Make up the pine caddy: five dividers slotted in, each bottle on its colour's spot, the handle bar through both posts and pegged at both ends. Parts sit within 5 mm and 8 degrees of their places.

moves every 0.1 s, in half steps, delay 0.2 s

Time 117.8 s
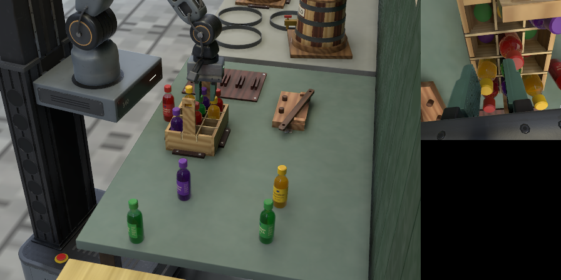C534 R495708611499600491401500514030e439600642

R547502398480480499500
R547502398480480499500
R549502396482480498500
R546502396480480497500
R546502396480478497500
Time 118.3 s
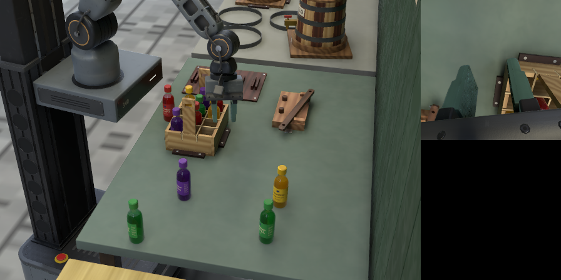C534 R506708586501597475400500496037e449608631

R546502396482478496500
R545502394481478494500
R541502395481478494500
R538500395481480494500
R535500394483480493500
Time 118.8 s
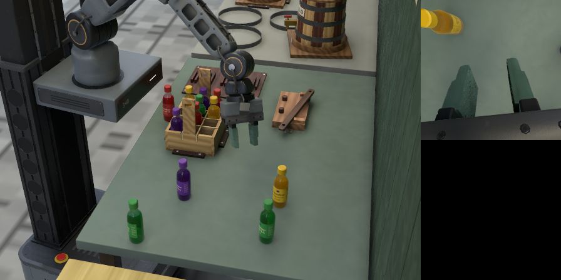C534 R518708557509591460403500476037e456620619

R532502394481478491500
R528502391483478490500
R525500394483480490500
R517502414486484490500
R511504436490488493500
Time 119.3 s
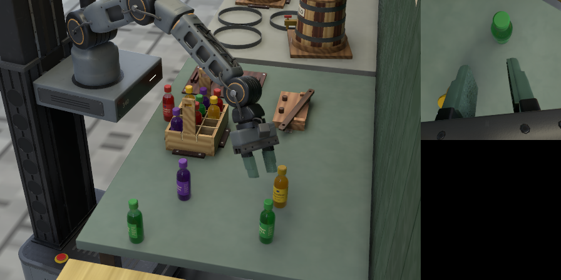C534 R528709524525582448410500456037e460637606

R506502467493492497500
R503502490
R502500499499500498500
R500500500
hold
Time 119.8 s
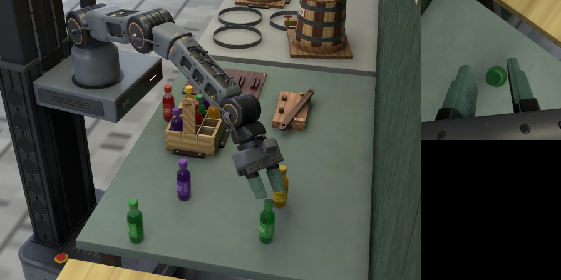C534 R531709510534576445415500447037e459650599

hold
R495526511
R490548517
R492542513
R498526504500498500480
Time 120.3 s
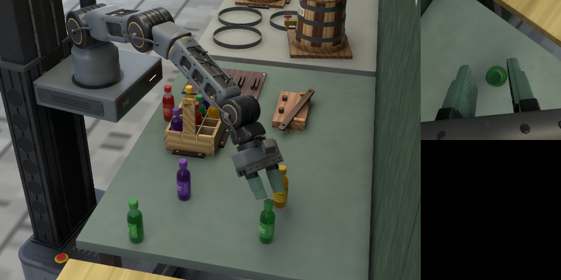C534 R530711511534576445415500447037e459650599

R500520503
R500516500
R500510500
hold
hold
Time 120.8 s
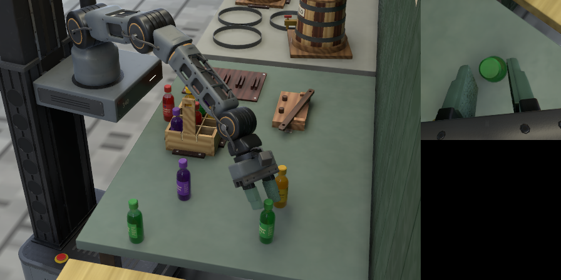C534 R529719512535576445416500446037e460651599

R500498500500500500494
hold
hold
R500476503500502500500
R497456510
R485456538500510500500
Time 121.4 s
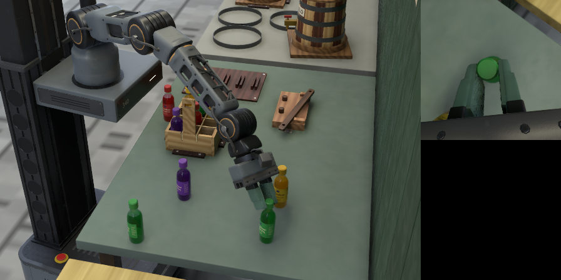C534 R529720512535576445416500446020e460651599

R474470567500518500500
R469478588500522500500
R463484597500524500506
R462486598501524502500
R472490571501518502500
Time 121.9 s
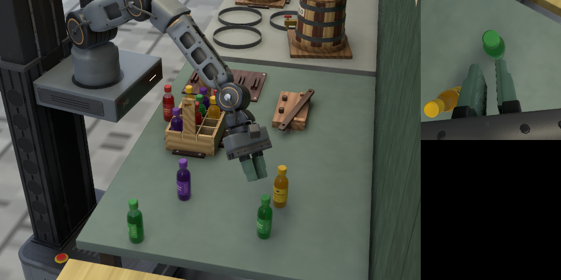C534 R524710528527576440409500459015e458633607

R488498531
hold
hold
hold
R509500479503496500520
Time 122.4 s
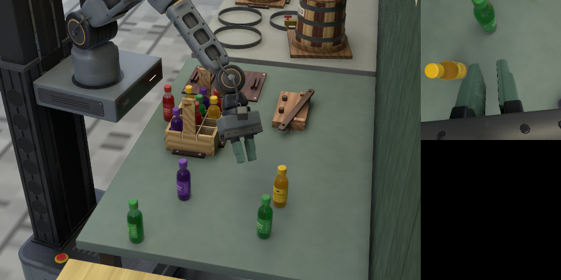C534 R519708540520576438405500469017e456622616

R519500454504490502500
R525500435507486503500
R529500423507484503500
R533500418507482503500
R532500421507482503500
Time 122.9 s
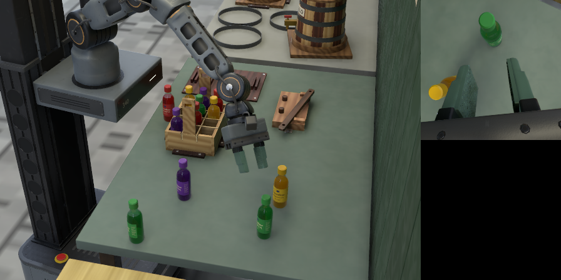C534 R523708531523578442407500463037e457628611

R526500437505486504500
R519500457504490502500
R509498479
R503500493500498500500
hold
